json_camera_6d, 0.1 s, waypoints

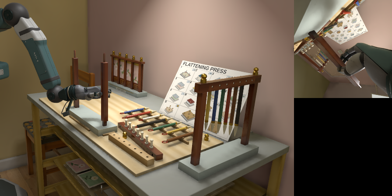R -171 -15 1087, 62 1 -78, 78 -14 62, 16, tips 12 31 124, 24 62 125, 7 62 125. Base. Camera 462, 5 -96 -28
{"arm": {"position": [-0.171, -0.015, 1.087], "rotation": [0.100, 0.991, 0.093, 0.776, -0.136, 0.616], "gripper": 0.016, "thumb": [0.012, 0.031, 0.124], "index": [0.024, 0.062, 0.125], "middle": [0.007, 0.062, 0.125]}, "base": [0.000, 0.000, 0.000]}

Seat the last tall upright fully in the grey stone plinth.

{"arm": {"position": [-0.172, -0.006, 1.090], "rotation": [0.084, 0.990, 0.112, 0.772, -0.136, 0.621], "gripper": 0.001, "thumb": [0.021, 0.057, 0.114], "index": [0.022, 0.050, 0.121], "middle": [0.006, 0.050, 0.120]}, "base": [0.000, 0.000, 0.001]}
